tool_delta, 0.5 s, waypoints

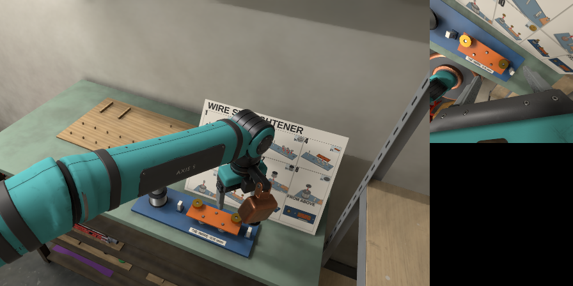R 100 622 481, 0 100 0, 91 0 41, 90. Camera 763, 4 67 74, 100 -7 0

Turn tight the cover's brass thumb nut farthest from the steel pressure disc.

R531462446500500500500
